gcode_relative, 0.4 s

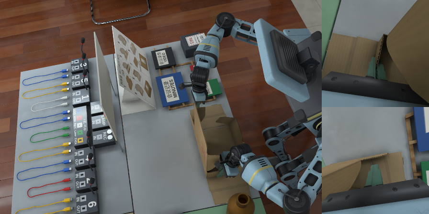R 567 -131 887, 19 31 -93, -2 -95 -32, 0. L 536 191 802, 42 0 -91, -1 -100 0, 2. Base. Camera 773 824 2407, -2 -56 -83, -98 18 -10

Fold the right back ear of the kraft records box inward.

T1 G91 G1 X53.5 Y4.1 Z-9.7 A0.5 B-0.8 C-0.1 S0.0
T2 G91 G1 X0.0 Y0.0 Z0.0 A0.0 B0.0 C0.0 S0.0
